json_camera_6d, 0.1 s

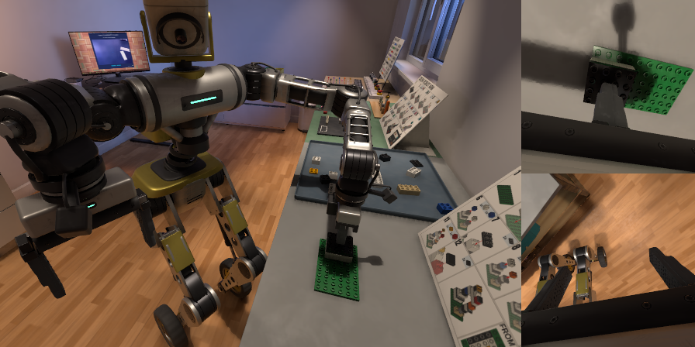R -215 121 367, -1 86 51, -70 36 -61, 110. L 199 160 648, 0 86 51, -27 49 -83, 0. Base. Camera 520, 1 -86 -51
{"right": {"position": [-0.215, 0.121, 0.367], "rotation": [0.710, 0.364, -0.603, -0.704, 0.361, -0.611], "gripper": 0.110}, "left": {"position": [0.199, 0.160, 0.648], "rotation": [0.962, 0.143, -0.234, -0.274, 0.490, -0.827], "gripper": 0.000}, "base": [0.000, 0.000, 0.000]}

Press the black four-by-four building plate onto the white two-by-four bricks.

{"right": {"position": [-0.213, 0.122, 0.366], "rotation": [0.710, 0.367, -0.601, -0.704, 0.361, -0.612], "gripper": 0.110}, "left": {"position": [0.199, 0.182, 0.663], "rotation": [0.962, 0.147, -0.230, -0.273, 0.494, -0.826], "gripper": 0.000}, "base": [0.000, 0.000, 0.000]}
